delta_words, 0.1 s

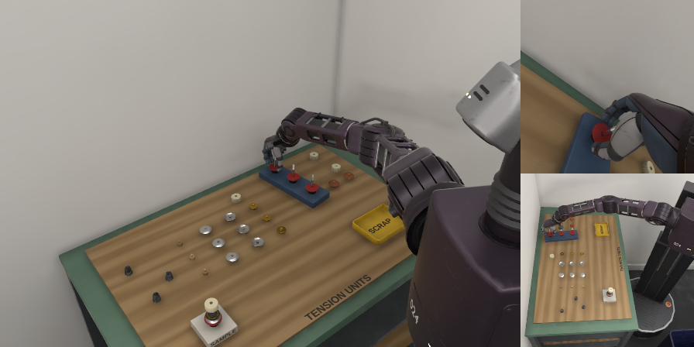R 23 781 1137, 0 100 -1, -48 0 88, 37, tips 13 14 104, 20 62 105, 5 65 105, -8 35 47, -18 35 43. Base. Camera 837, -1 58 81, 100 2 0

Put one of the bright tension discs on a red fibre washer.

R right 1 up 32 near 1 ccw 2 open 7t500497500i500506500m500503500r500499506l500499503 B500500500
